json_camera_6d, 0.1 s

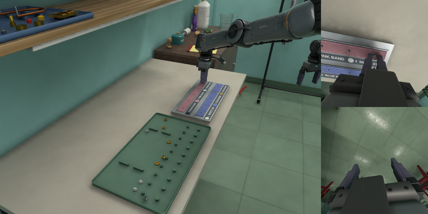R 845 -144 1380, 1 85 52, 97 -12 19, 94. L 248 -154 1377, 1 85 52, 44 -47 76, 18. Base. Camera 627, -1 -85 -52
{"right": {"position": [0.845, -0.144, 1.380], "rotation": [-0.227, -0.506, 0.832, 0.974, -0.124, 0.191], "gripper": 0.094}, "left": {"position": [0.248, -0.154, 1.377], "rotation": [-0.899, -0.225, 0.377, 0.439, -0.474, 0.764], "gripper": 0.018}, "base": [0.000, 0.000, 0.000]}

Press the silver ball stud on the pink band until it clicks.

{"right": {"position": [0.844, -0.144, 1.380], "rotation": [-0.227, -0.506, 0.832, 0.974, -0.124, 0.191], "gripper": 0.094}, "left": {"position": [0.245, -0.158, 1.376], "rotation": [-0.898, -0.224, 0.377, 0.439, -0.473, 0.764], "gripper": 0.018}, "base": [0.000, 0.000, 0.000]}
